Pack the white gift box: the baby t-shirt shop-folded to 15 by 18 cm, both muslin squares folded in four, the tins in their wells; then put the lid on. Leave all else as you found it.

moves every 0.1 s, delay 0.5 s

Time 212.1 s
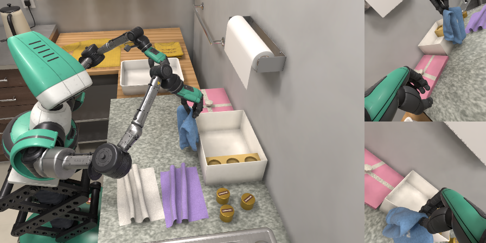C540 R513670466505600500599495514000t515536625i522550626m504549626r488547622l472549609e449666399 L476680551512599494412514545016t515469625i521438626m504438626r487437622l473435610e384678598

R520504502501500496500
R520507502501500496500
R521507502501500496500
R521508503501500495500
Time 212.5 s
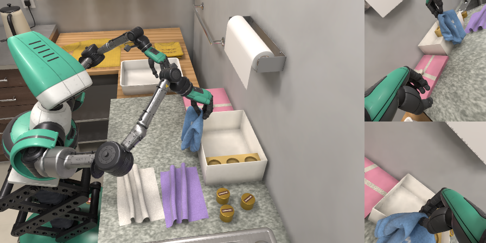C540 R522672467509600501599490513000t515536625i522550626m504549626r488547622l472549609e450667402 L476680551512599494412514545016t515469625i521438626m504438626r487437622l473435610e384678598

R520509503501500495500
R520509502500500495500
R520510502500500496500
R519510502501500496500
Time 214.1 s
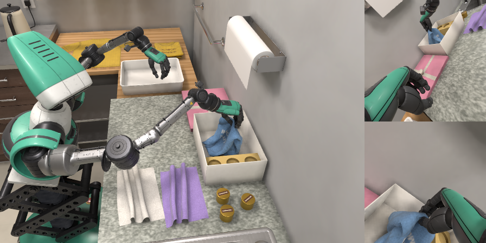C540 R556686471530595504594470513000t515536625i522551626m504550626r488547622l472549609e453674416 L476680551512599494412514545016t515469625i521438626m504438626r487437622l473435610e384678598

hold
R499499500
hold
R499498500
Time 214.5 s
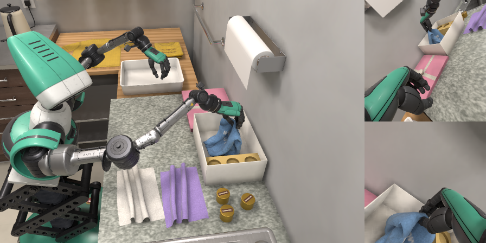C540 R556687471531595504594469512000t515536625i522551626m504550626r488547622l472549609e453675417 L476680551512599494412514545016t515469625i521438626m504438626r487437622l473435610e384678598

hold
hold
hold
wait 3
R500500500
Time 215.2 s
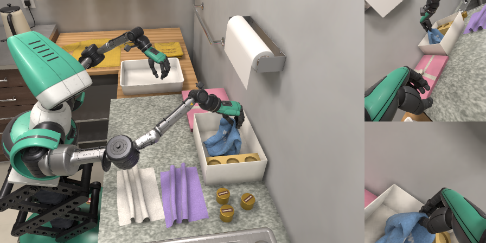C540 R556687471531595504594469512000t515536625i522551626m504550626r488547622l472549609e453675417 L476680551512599494412514545016t515469625i521438626m504438626r487437622l473435610e384678598

R501501500
R502502501
R503503501
R505505501500500499500
R507507500500500498500
R507509500500500498500
R507510501
R506511501500500499500
R506511501
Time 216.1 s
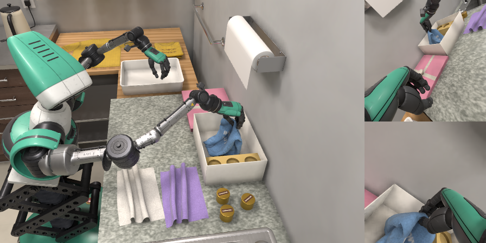C540 R557688471531595504594469512000t515536625i522551626m504550626r488547622l472549609e453675418 L476680551512599494412514545016t515469625i521438626m504438626r487437622l473435610e384678598

R505511500500500499500
R503511500
R502512500
R503512501
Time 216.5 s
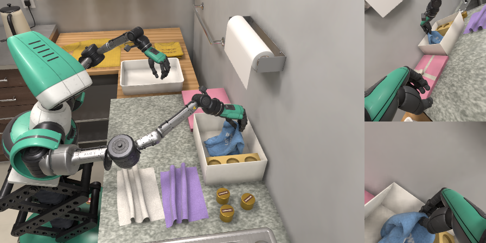C540 R560692471533594504594467512000t515536625i522551626m504550626r488547622l472549609e453677420 L476680551512599494412514545016t515469625i521438626m504438626r487437622l473435610e384678598

R503512501
R501513500e501503497
R501514500
R501513500
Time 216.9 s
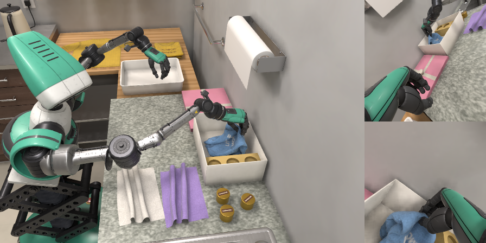C540 R563697471534594504593466513000t515536625i522551626m504550626r488547622l472549609e453679421 L476680551512599494412514545016t515469625i521438626m504438626r487437622l473435610e384678598

R500512500
R499512500500500501500
R500511499500500502500
R500510499
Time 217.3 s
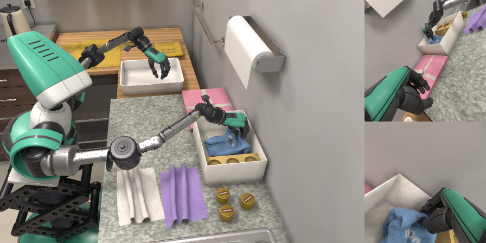C540 R564702472534594504593466513000t515536625i522551626m504550626r488547622l472549609e454681421 L476680552512599494412514545016t515469625i521438626m504438626r487437622l473435610e384678598

R500509500500500501500
R500506500500500501500
R500503501500500501500
hold
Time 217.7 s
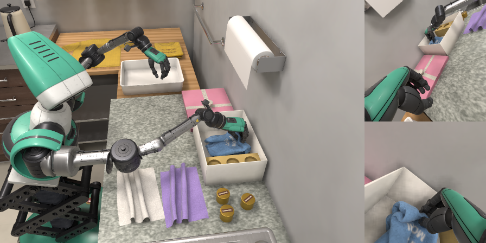C540 R564708472534594504593466513000t515536625i522551626m504550626r488547622l472549609e454683421 L476680551512599494412514545016t515469625i521438626m504438626r487437622l473435610e385678598

R500501500
hold
hold
R499497500
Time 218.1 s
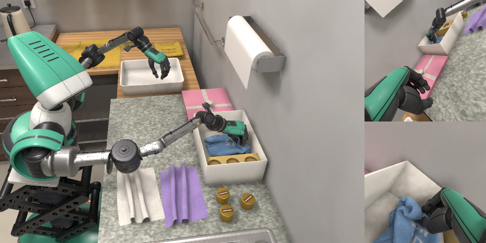C540 R564712472532595504594468513000t515536625i522551626m504550626r488547622l472549609e454685422 L476680551512599494412514545016t515469625i521438626m504438626r487437622l473435610e385678598

R499494500
R499491500
R498488500
R497485500
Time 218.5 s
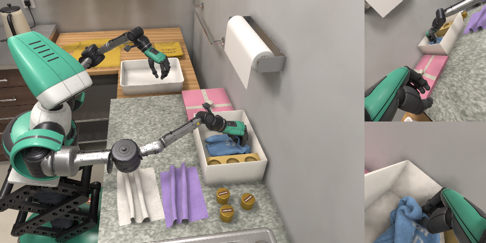C540 R564713472531595504594469513000t515536625i522551626m504550626r488547622l472549609e454685422 L476680551512599494412514545016t515469625i521438626m504438626r487437622l473435610e384678598

R497482499
R495478499
R494476499
R493475499
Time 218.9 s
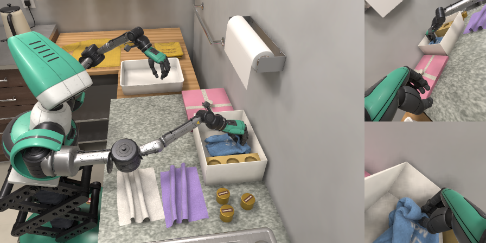C540 R564711472531595504594469513000t515536625i522551626m504550626r488547622l472549609e454684422 L476680551512599494412514545016t515469625i521438626m504438626r487437622l473435610e384678598

R492473498
R489472498
R487471498e498485490
R484470498
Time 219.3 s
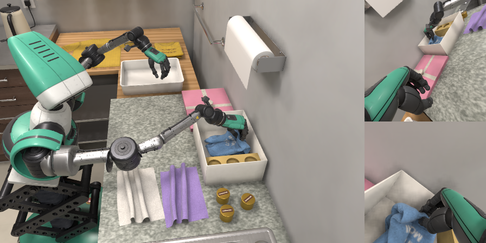C540 R562703472531595504594468513000t515536625i522551626m504550626r488547622l472549609e454681421 L476680551512599494412514545016t515469625i521438626m504438626r487437622l473435610e384678598

R482470498
R480470498
R479470498
R479470497
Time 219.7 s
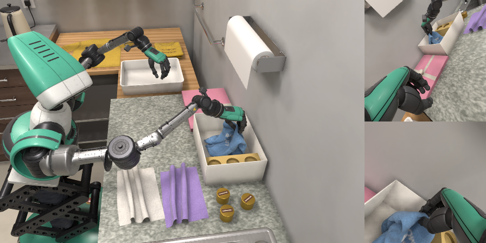C540 R560693471531595504594468512000t515536625i522551626m504550626r488547622l472549609e453677418 L476680551512599494412514545016t515469625i521438626m504438626r487437622l473435610e385678598

R479471498
R479469498
R480467498
R480465498
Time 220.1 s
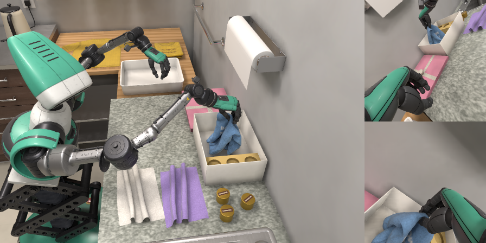C540 R551679470532595504594468513000t515536625i522551626m504550626r488547622l472549609e452671413 L476680551512599494412514545016t515469625i521438626m504438626r487437622l473435610e384678598

R480464498e494480500
R480465499e493479502
R479469499
R478481498
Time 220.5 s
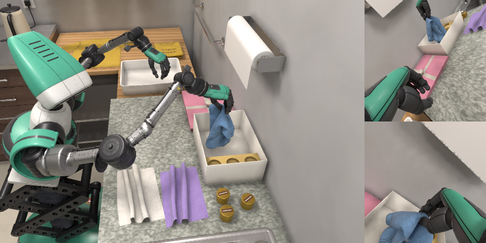C540 R542666469531595504594468512000t515536625i522551626m504550626r488547622l472549609e451666409 L476680551512599494412514545016t515469625i521438626m504438626r487437622l473435610e384678598

R476485498
R472493499
R469497500
R466501501500500500500
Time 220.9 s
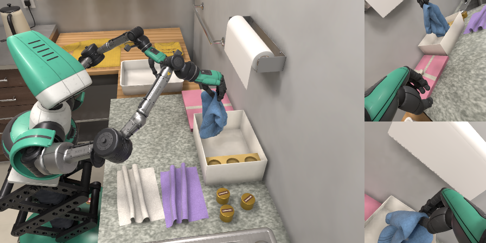C540 R534650469532595504594468512000t515536625i522551626m504550626r488547622l472549609e448658409 L476680551513599494412514545016t515469625i521438626m504438626r487437622l473435610e384678598

R464501502500499499500e496500483
R462501503500499499500e495499484
R461501503500500499500e495498487
R462503502
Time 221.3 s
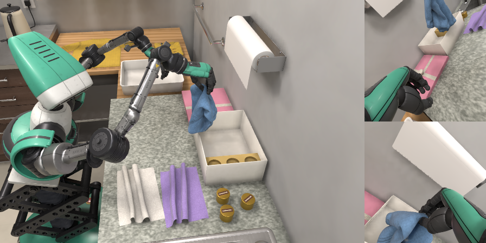C540 R523644468532595504594468512000t515536625i522551626m504550626r488547622l472549609e446656405 L476680551512599494412514545016t515469625i521438626m504438626r487437622l473435610e385678598

R464503502
R466504502
R467505501
R469508500
